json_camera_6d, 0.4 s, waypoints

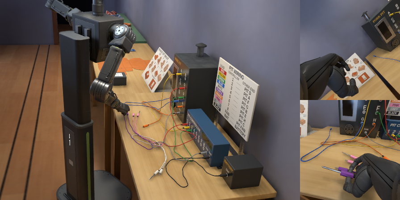R -174 78 2103, -13 50 85, 99 11 9, 3, tips 14 27 90, 17 47 92, 5 37 54, -8 35 48, -18 35 43. L -252 -391 2339, 28 84 47, -93 35 -7, 13, tips 14 -22 90, 14 -58 92, 5 -37 62, -8 -34 55, -18 -33 50. Base. Camera 994, 5 -91 -42
{"right": {"position": [-0.174, 0.078, 2.103], "rotation": [0.046, -0.859, 0.511, 0.990, 0.108, 0.092], "gripper": 0.003, "thumb": [0.014, 0.027, 0.090], "index": [0.017, 0.047, 0.092], "middle": [0.005, 0.037, 0.054], "ring": [-0.008, 0.035, 0.048], "little": [-0.018, 0.035, 0.043]}, "left": {"position": [-0.252, -0.391, 2.339], "rotation": [0.225, 0.418, -0.880, -0.934, 0.350, -0.073], "gripper": 0.013, "thumb": [0.014, -0.022, 0.090], "index": [0.014, -0.058, 0.092], "middle": [0.005, -0.037, 0.062], "ring": [-0.008, -0.034, 0.055], "little": [-0.018, -0.033, 0.050]}, "base": [0.000, 0.000, 0.000]}

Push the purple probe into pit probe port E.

{"right": {"position": [-0.111, 0.031, 2.063], "rotation": [0.422, -0.852, 0.310, 0.901, 0.433, -0.038], "gripper": 0.000, "thumb": [0.017, 0.043, 0.082], "index": [0.018, 0.033, 0.083], "middle": [0.005, 0.037, 0.054], "ring": [-0.009, 0.036, 0.046], "little": [-0.018, 0.034, 0.044]}, "left": {"position": [-0.252, -0.391, 2.339], "rotation": [0.225, 0.418, -0.880, -0.934, 0.350, -0.073], "gripper": 0.013, "thumb": [0.014, -0.021, 0.090], "index": [0.014, -0.058, 0.092], "middle": [0.005, -0.036, 0.062], "ring": [-0.008, -0.034, 0.055], "little": [-0.018, -0.033, 0.050]}, "base": [0.000, 0.000, 0.000]}
